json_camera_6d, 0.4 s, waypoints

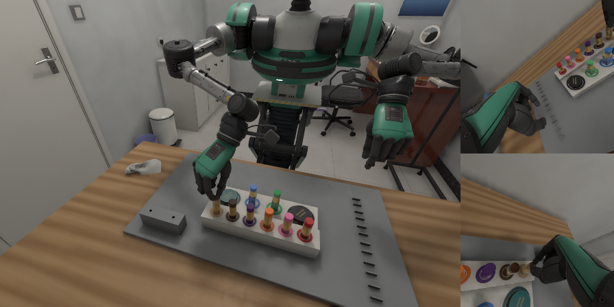R -36 102 525, 0 82 57, -74 39 -55, 0, tips 15 37 125, 16 56 125, 6 44 74, -10 41 66, -21 39 60. L 345 14 524, 0 81 59, 31 -56 77, 15, tips 15 -26 125, 16 -68 126, 6 -43 74, -10 -40 66, -21 -39 60. Base. Camera 1292, 0 -81 -59
{"right": {"position": [-0.036, 0.102, 0.525], "rotation": [0.670, 0.426, -0.609, -0.743, 0.386, -0.547], "gripper": 0.000, "thumb": [0.015, 0.037, 0.125], "index": [0.016, 0.056, 0.125], "middle": [0.006, 0.044, 0.074], "ring": [-0.010, 0.041, 0.066], "little": [-0.021, 0.039, 0.060]}, "left": {"position": [0.345, 0.014, 0.524], "rotation": [-0.951, -0.185, 0.249, 0.310, -0.564, 0.765], "gripper": 0.015, "thumb": [0.015, -0.026, 0.125], "index": [0.016, -0.068, 0.126], "middle": [0.006, -0.043, 0.074], "ring": [-0.010, -0.040, 0.066], "little": [-0.021, -0.039, 0.060]}, "base": [0.000, 0.000, 0.000]}

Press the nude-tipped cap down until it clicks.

{"right": {"position": [-0.037, 0.118, 0.538], "rotation": [0.669, 0.434, -0.603, -0.743, 0.395, -0.540], "gripper": 0.000, "thumb": [0.015, 0.037, 0.125], "index": [0.015, 0.058, 0.126], "middle": [0.006, 0.043, 0.074], "ring": [-0.010, 0.041, 0.066], "little": [-0.021, 0.039, 0.060]}, "left": {"position": [0.344, 0.016, 0.523], "rotation": [-0.951, -0.185, 0.249, 0.310, -0.566, 0.764], "gripper": 0.015, "thumb": [0.015, -0.026, 0.125], "index": [0.016, -0.068, 0.126], "middle": [0.006, -0.043, 0.074], "ring": [-0.010, -0.040, 0.066], "little": [-0.021, -0.039, 0.060]}, "base": [0.000, 0.000, 0.000]}
